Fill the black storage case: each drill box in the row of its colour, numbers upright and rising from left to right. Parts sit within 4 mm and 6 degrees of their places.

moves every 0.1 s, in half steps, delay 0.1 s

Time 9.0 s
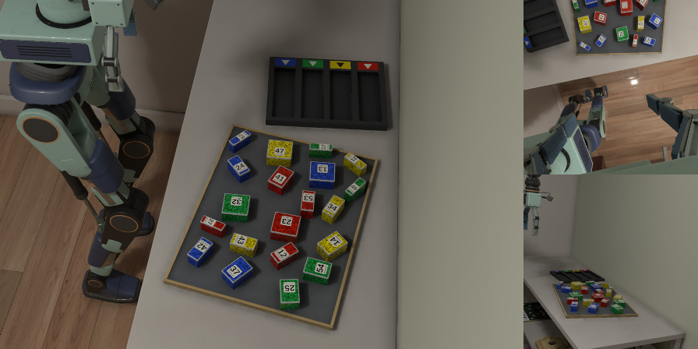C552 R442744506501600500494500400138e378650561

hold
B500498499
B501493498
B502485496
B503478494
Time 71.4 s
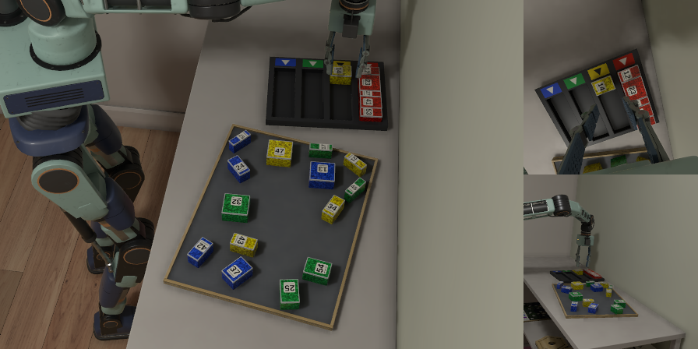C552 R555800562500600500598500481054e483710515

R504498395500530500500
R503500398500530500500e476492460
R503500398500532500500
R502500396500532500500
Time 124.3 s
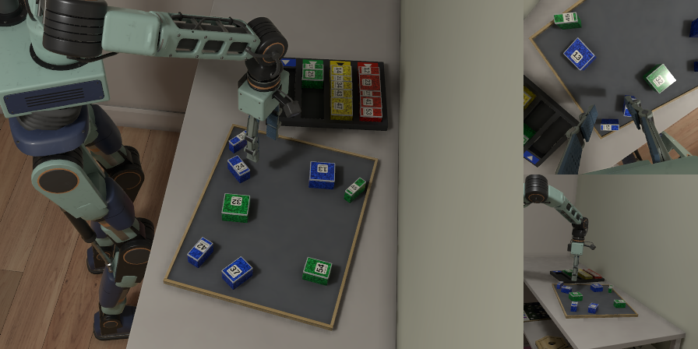C552 R506799502501600501449501414062e431694472

R457506407498458501500
R461510416498460501500
R465512430500466500500
R476516449500476500500
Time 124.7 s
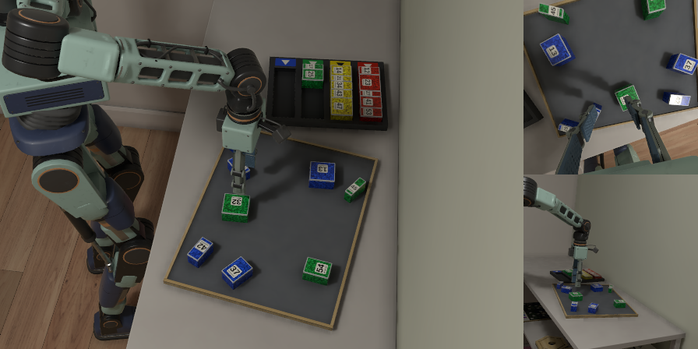C552 R497800483501600501477501403062e417698466

R488518470498486501500
R496514489
R499508496
R499504498
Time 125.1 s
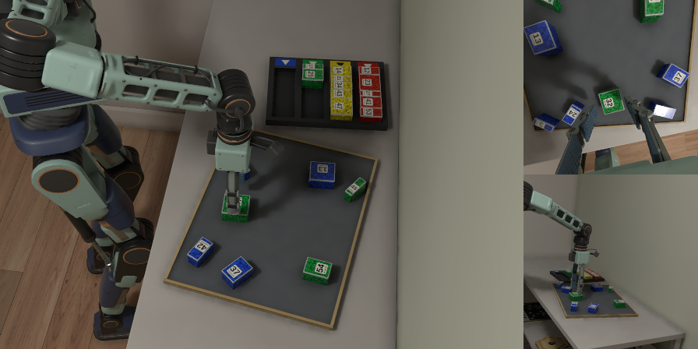C552 R494803475501600501489501401062e412701464

hold
hold
hold
R500512500
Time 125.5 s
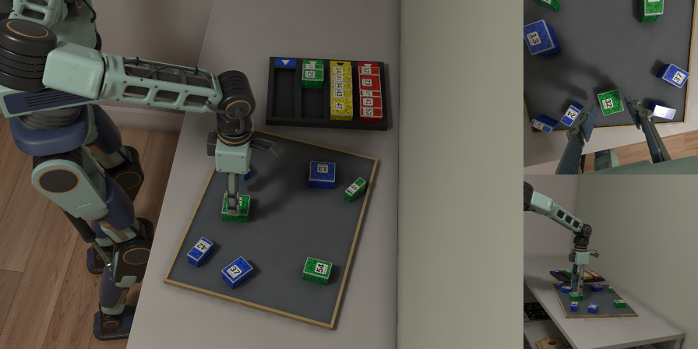C552 R494804475501600500489500401062e413701464

R499526498
R499530498
R500524500500500500492
R500516500
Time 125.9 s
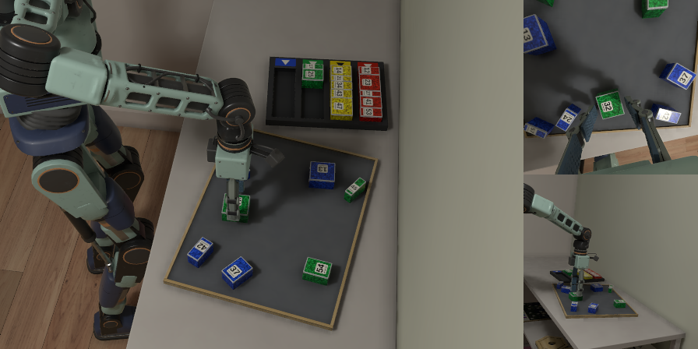C552 R494809474500600500489500401062e413703463

R500510500
hold
hold
R500500500500500500489
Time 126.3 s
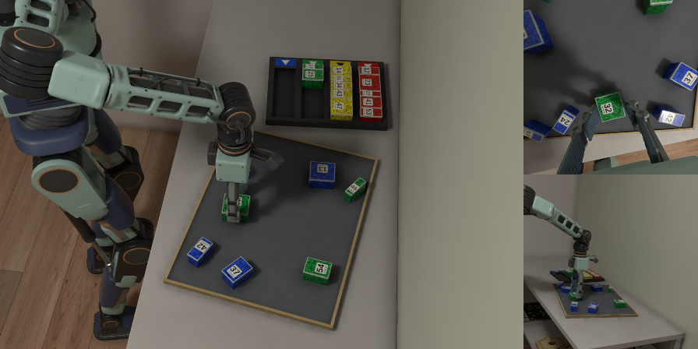C552 R494811475500600500489500401054e414704463

hold
hold
hold
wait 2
R500484500
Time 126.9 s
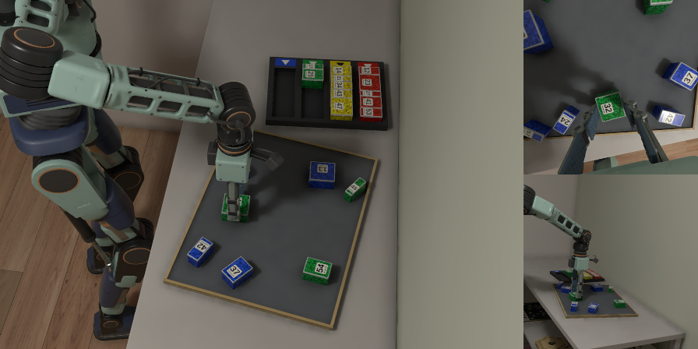C552 R494811475500600500489500401049e414704463

R501466502500498500500e491488503
R506450511500494500500
R514444527500486500500
R530452555500470500500
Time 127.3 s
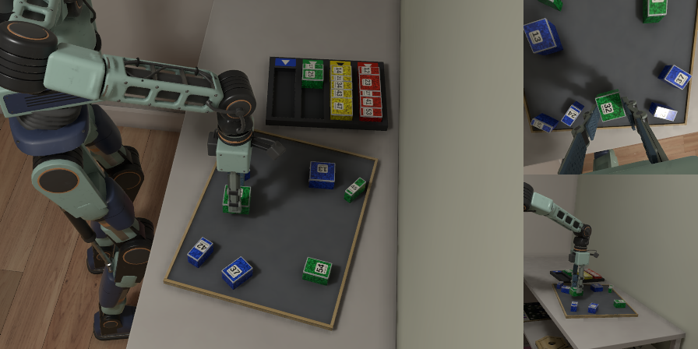C552 R495803476501600500492500400049e413702463

R543468581500454500500
R549484593501448502500
R553494598501446502500
R553500598502446499500e575520514
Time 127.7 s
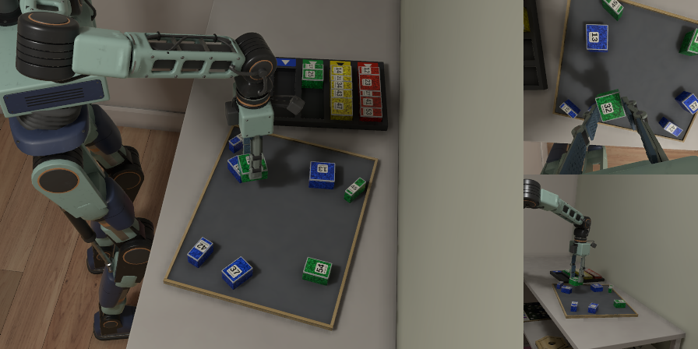C552 R503797494500600500526500403049e422699466

R552500596502448499500e574522517
R550500597501446497500e576520524
R553500598499446498500e578516530
R552500594499448498500e580518536
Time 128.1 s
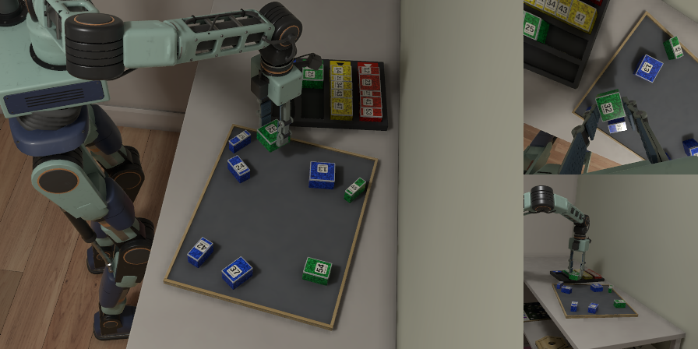C552 R514797515500600500562500422049e439703471

R550500595502448499500e578504547
R551500599502446499500e578494560
R551498599500446500500
R550502597499446498500
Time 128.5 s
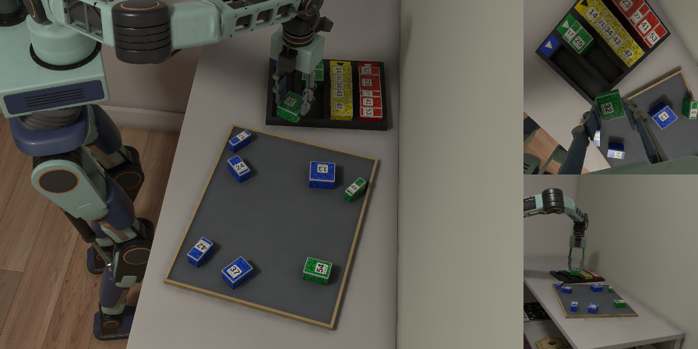C552 R525797536500600500588501452049e456704481

R549508593501448497500e566504568
R544512580501456497500e556502565
R535514564501464497500e545512552
R521518542502476499500e528512533
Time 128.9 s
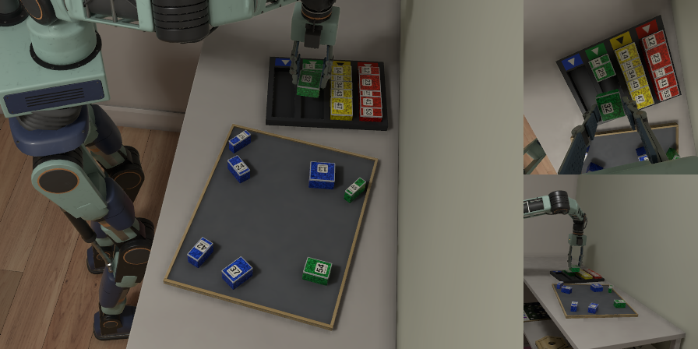C552 R535799555500600500599500486049e471706496

R511518519500488500500e514500521
R504512505e504492511
R501506502e500490506
Re498494501
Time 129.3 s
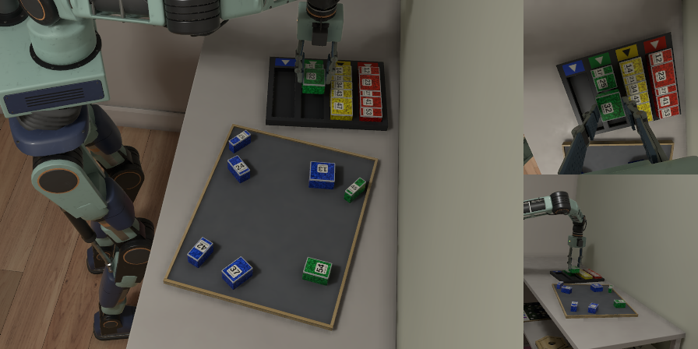C552 R537802559500600500600500494049e475707502

R500500500
hold
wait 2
R499506498
R499514498
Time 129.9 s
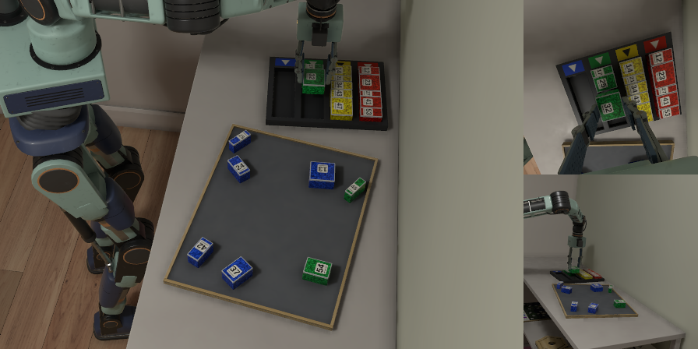C552 R537802559500600500600500494049e475706502

R500522500
R501526502
R501528502
R501526502
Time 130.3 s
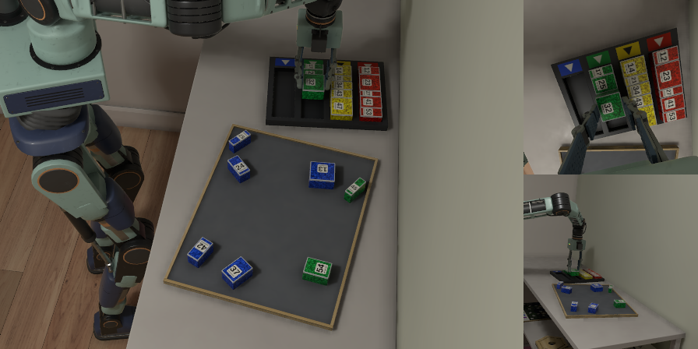C552 R537807559500600500600500494049e476708502

R501522502
R500516500
hold
R500502500
